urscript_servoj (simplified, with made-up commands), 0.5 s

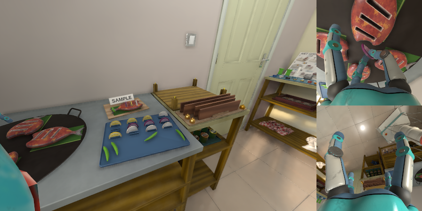R joints 89 101 -56 123 122 -104 -42, 300 -379 424, 0 0 -100, 0 100 0, 126, tips 0 -73 123, 72 0 123, 0 72 123, -72 0 123. L joints -54 44 50 98 -112 86 84, -1 694 76, 1 0 -100, -58 82 0, 0, tips 0 7 123, 77 0 121, 0 -6 123, -78 0 121. Torso joints 530. Base. Head 40 27. Camera 145 59 333, 68 57 -45, 64 -77 0
right: servoj([1.5460, 1.7709, -0.9760, 2.1483, 2.1249, -1.8224, -0.7344])
right: rq_move(0)
right: set_thumb([0.000, -0.073, 0.123])
right: set_index([0.072, 0.000, 0.123])
right: set_middle([0.000, 0.072, 0.123])
right: set_ring([-0.072, 0.000, 0.123])
left: servoj([-0.9373, 0.7665, 0.8644, 1.7074, -1.9570, 1.5053, 1.4671])
left: rq_move(255)
left: set_thumb([0.000, 0.007, 0.123])
left: set_index([0.077, 0.000, 0.121])
left: set_middle([0.000, -0.006, 0.123])
left: set_ring([-0.078, 0.000, 0.121])
set_torso([0.530])
set_base([0.000, 0.000, 0.0000])
set_head([0.6984, 0.4712])

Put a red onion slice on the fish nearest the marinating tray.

left: servoj([-0.9103, 0.6869, 0.9851, 1.4762, -2.0080, 1.5206, 1.4172])
left: set_thumb([0.000, -0.002, 0.118])
left: set_index([0.075, 0.000, 0.121])
left: set_middle([0.000, 0.007, 0.116])
left: set_ring([-0.075, 0.000, 0.122])
set_base([0.000, 0.000, 0.0006])
